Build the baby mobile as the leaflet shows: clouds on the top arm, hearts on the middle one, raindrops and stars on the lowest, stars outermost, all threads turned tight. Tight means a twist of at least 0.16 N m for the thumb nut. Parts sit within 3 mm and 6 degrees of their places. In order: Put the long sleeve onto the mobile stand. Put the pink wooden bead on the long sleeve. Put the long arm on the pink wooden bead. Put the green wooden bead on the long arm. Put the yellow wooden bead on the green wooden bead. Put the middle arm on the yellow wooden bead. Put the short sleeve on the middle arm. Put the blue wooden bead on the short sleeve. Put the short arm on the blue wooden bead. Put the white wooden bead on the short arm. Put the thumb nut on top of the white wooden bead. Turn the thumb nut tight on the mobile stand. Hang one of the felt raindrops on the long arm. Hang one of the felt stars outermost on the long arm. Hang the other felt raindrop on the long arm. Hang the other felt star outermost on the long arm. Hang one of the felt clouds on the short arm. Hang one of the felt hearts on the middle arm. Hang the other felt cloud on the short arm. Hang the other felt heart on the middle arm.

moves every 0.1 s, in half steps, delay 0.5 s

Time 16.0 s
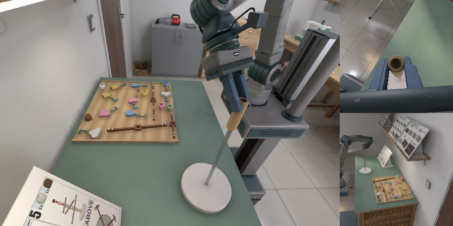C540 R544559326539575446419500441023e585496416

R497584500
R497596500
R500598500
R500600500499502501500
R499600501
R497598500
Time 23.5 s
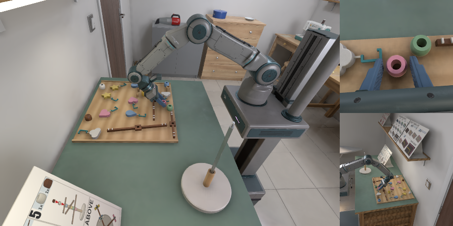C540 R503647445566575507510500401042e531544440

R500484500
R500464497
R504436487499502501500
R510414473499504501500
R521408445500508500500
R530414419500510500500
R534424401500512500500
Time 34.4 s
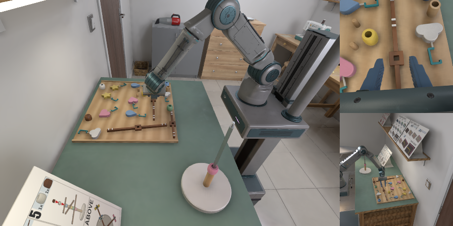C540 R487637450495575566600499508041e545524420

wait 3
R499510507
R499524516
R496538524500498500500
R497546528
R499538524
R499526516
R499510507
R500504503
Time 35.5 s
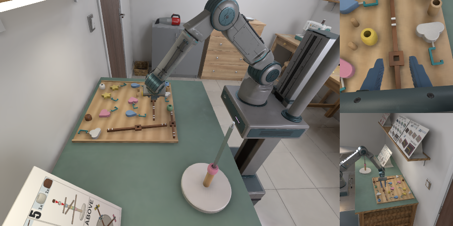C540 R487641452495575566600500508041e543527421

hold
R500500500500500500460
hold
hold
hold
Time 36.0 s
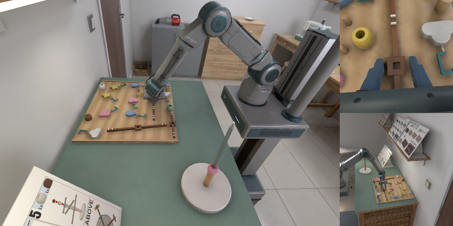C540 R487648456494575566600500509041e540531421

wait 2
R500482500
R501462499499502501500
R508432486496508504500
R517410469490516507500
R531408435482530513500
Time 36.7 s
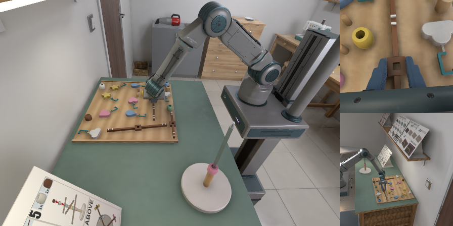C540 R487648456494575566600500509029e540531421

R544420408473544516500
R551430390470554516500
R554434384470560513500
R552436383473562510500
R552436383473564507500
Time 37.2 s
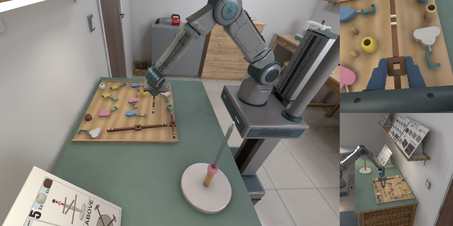C540 R489632452496578562600504500029e547521423

R554434381475564503500
R554432381477566500500
R554434381482566496500
R554432381483566492500
R554432381484566487500
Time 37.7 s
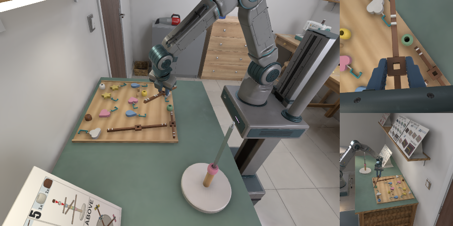C540 R502614422511591539585511449029e561508423

R554430381486566486500
R554430381489566480500
R554430381492566477500
R552428383493564473500
R552428383493562470500
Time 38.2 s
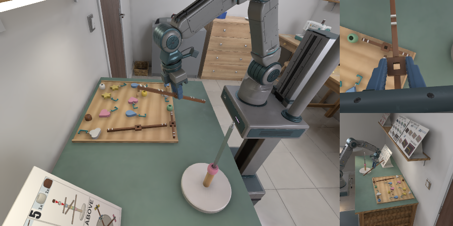C540 R516595391528595511541498409029e571502421

R552428383496560467500
R551432384499558465500
R551454387499546467500
R547480397500532475500
R533502422500518486500
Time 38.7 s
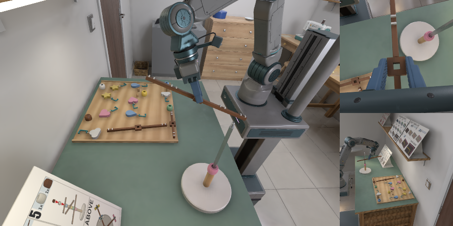C540 R530576360543588482481489402029e576500417

R518514453500510494500
R509510480
hold
R501500499
hold
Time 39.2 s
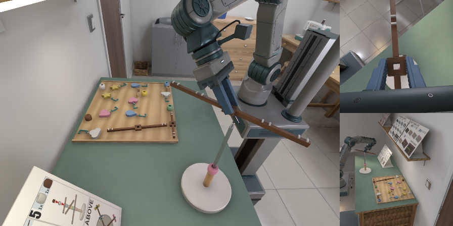C540 R543565329553576462442500419029e577502410

R500500500
R500504500
R500506500501498501500
R500508500
R500510500
R500512500
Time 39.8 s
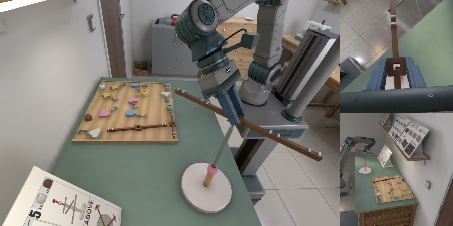C540 R544566327553575460440500420029e576503409

R500512500
R500510500
R500510500
R499510501
R499510501
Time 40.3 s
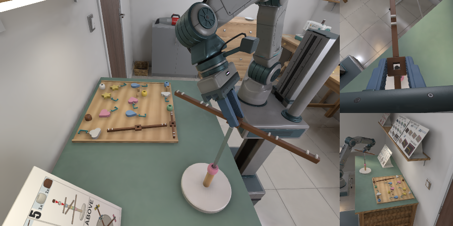C540 R544569326553576461441500419029e576503408

R500508500
R500506500
hold
hold
hold
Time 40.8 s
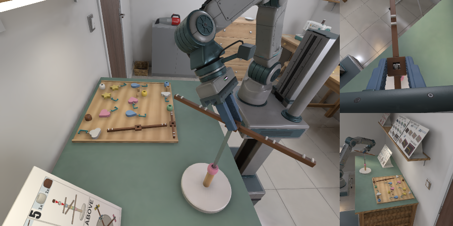C540 R544572326553576461441500419029e575504408

R500512500
R500528500
R500552500
R500572500
R500584500
R500586500
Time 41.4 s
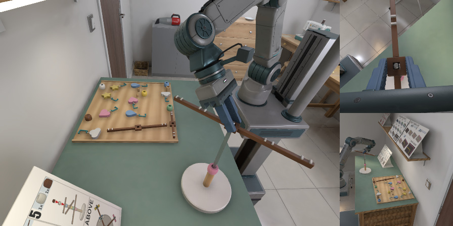C540 R544573326553576461441500419029e575504407

R500588500
R499588499
R499584499e477528475
R499578499
R499562499
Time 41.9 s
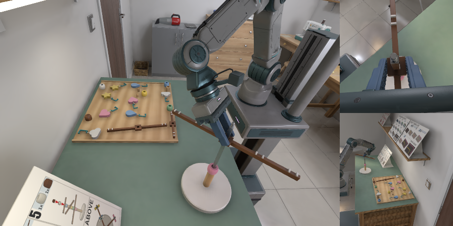C540 R544588326553576461441500419029e571507405

R499542499
R499518499
R499504499501500501513
hold
hold
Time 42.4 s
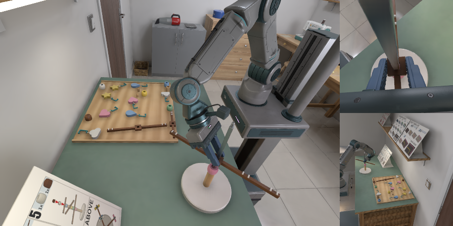C540 R544610327553576462441500419029e565514400

hold
hold
hold
R493486507
R482470516
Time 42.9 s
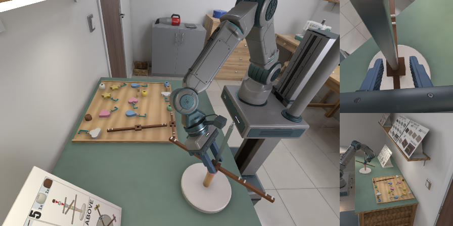C540 R544616326553576462441500419042e563517398

R470458530500496503500
R466458545499488507500
R463482576501470516500
R463510605504452524500
R459528623506438525500
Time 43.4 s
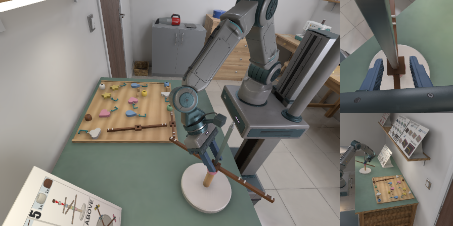C540 R542613328552576462441500419042e563516399

R457532636507430524500
R455532641510426518500
R456530643511424514500
R455532641511424508500
R455530641513424501500
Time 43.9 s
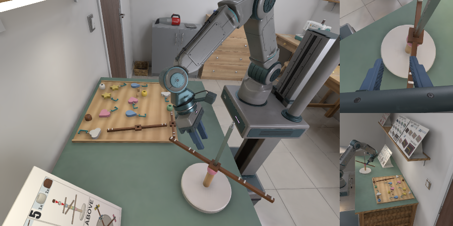C540 R533610350549585480471494405042e563512406

R455530644516424496500
R455528644518426490500
R455528641518426484500
R456530637520430480500
R465546617518442479500
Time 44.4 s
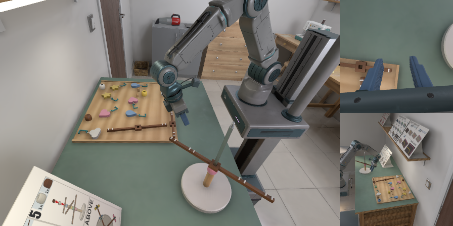C540 R521618387540590518538502408042e559513411

R476560592516456482500
R486560557510474490500
R496546527504490496500
R500524508
hold
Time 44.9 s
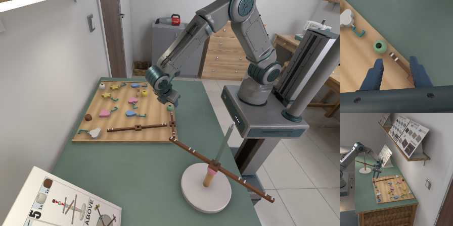C540 R510627423530579554586502448042e551519415

R500502500
hold
hold
hold
R504510507
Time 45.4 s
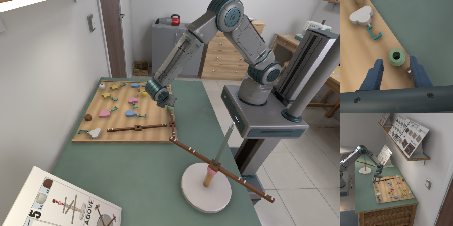C540 R508636431528575560591500458042e546525414

R507524513
R510536521
R511542525
R510536521500498500500
R506524514
R503512506
hold
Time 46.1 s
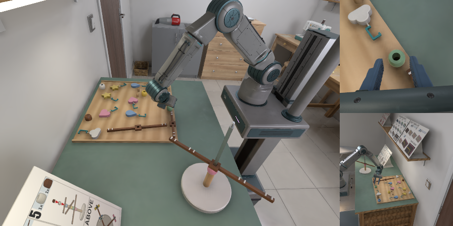C540 R509640433528575560591500458042e545527415

hold
R500498500500500500460
R500500500500500500460
R500500500500500500460
hold
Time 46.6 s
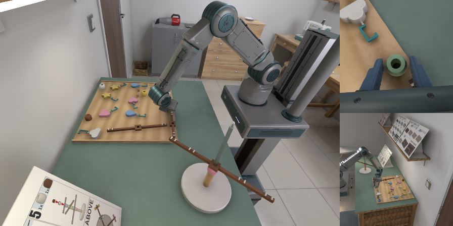C540 R511647437527575560591500459042e543529415

hold
hold
R501500501500500500469
hold
hold
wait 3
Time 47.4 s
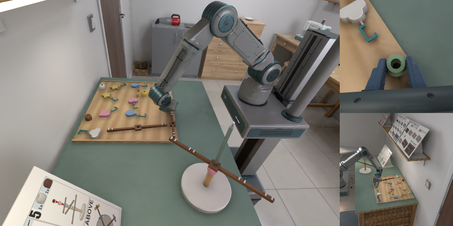C540 R511647437527575560591500459031e543529415

R500484500
R500462497
R504432487497494500500
R509410472492486500500
R518404442484472499500
R526412415477460497500
R530422400477450497500
R531426395479446499500
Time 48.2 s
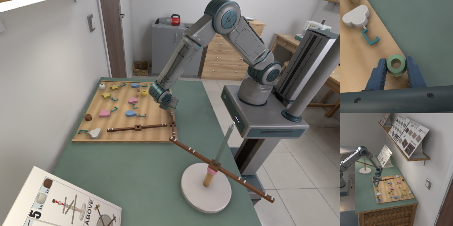C540 R511639436526575560592500461031e547524416

R531426393480444500500
R531426393483444500500
R531426393487444504500
R530426394492442506500
R530424394493442507500
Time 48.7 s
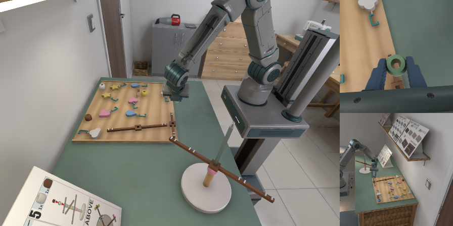C540 R518616414505586552600495499031e568504418

R528424393497442508500
R531422393500442511500
R531422393503442514500
R530422394507444516500
R530422394510446516500
